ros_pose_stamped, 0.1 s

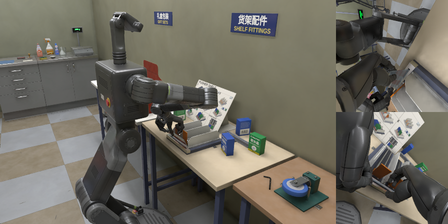R 301 -4 90, 6 -9 -99, 100 -1 6, 23, tips 15 22 125, 24 63 124, 5 56 121, -10 40 60, -22 40 54. L 289 78 78, 29 -67 -69, 93 2 37, 0, tips 15 -39 124, 23 -52 126, 6 -53 125, -10 -41 57, -21 -40 52. Base. Camera -423 -1198 786, 45 81 -37, 87 -49 -2
right_pose: {position: {x: 0.3011, y: -0.0040, z: 0.0905}, orientation: {x: 0.709, y: 0.703, z: -0.010, w: 0.054}}
right_gripper: {position: 0.0230}
right_thumb: {thumb_x: 0.0146, thumb_y: 0.0216, thumb_z: 0.1247}
right_index: {index_x: 0.0238, index_y: 0.0629, index_z: 0.1244}
right_middle: {middle_x: 0.0053, middle_y: 0.0563, middle_z: 0.1207}
right_ring: {ring_x: -0.0100, ring_y: 0.0402, ring_z: 0.0601}
right_little: {little_x: -0.0218, little_y: 0.0402, little_z: 0.0542}
left_pose: {position: {x: 0.2888, y: 0.0778, z: 0.0780}, orientation: {x: 0.689, y: 0.607, z: -0.124, w: 0.377}}
left_gripper: {position: 0.0000}
left_thumb: {thumb_x: 0.0148, thumb_y: -0.0388, thumb_z: 0.1236}
left_index: {index_x: 0.0231, index_y: -0.0518, index_z: 0.1256}
left_middle: {middle_x: 0.0058, middle_y: -0.0528, middle_z: 0.1248}
left_ring: {ring_x: -0.0096, ring_y: -0.0413, ring_z: 0.0569}
left_little: {little_x: -0.0213, little_y: -0.0402, little_z: 0.0519}
base: {forward: 0.0000, left: 0.0000, turn_left: 0.000}

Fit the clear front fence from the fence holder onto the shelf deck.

right_pose: {position: {x: 0.3000, y: -0.0037, z: 0.0940}, orientation: {x: 0.709, y: 0.703, z: -0.010, w: 0.058}}
right_gripper: {position: 0.0291}
right_thumb: {thumb_x: 0.0146, thumb_y: 0.0255, thumb_z: 0.1248}
right_index: {index_x: 0.0236, index_y: 0.0679, index_z: 0.1254}
right_middle: {middle_x: 0.0064, middle_y: 0.0694, middle_z: 0.1254}
right_ring: {ring_x: -0.0100, ring_y: 0.0392, ring_z: 0.0625}
right_little: {little_x: -0.0216, little_y: 0.0392, little_z: 0.0587}
left_pose: {position: {x: 0.2885, y: 0.0778, z: 0.0777}, orientation: {x: 0.689, y: 0.607, z: -0.124, w: 0.377}}
left_gripper: {position: 0.0003}
left_thumb: {thumb_x: 0.0173, thumb_y: -0.0566, thumb_z: 0.1164}
left_index: {index_x: 0.0209, index_y: -0.0414, index_z: 0.1207}
left_middle: {middle_x: 0.0052, middle_y: -0.0436, middle_z: 0.1198}
left_ring: {ring_x: -0.0101, ring_y: -0.0421, ring_z: 0.0558}
left_little: {little_x: -0.0211, little_y: -0.0406, little_z: 0.0516}
base: {forward: -0.0002, left: 0.0000, turn_left: 0.000}
